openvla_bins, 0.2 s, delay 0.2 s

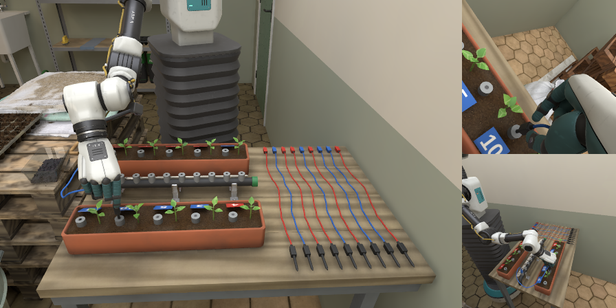R -259 101 684, -5 85 52, 45 48 -75, 6, tips 14 32 124, 17 61 125, 7 45 63, -10 43 55, -22 42 51. Base. Camera 586, 1 -85 -53

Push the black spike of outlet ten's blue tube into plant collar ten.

128 128 128 128 128 128 17 128 128 128 127 129 128 127 128 130 128 127 129 128 127 129 128 128 128
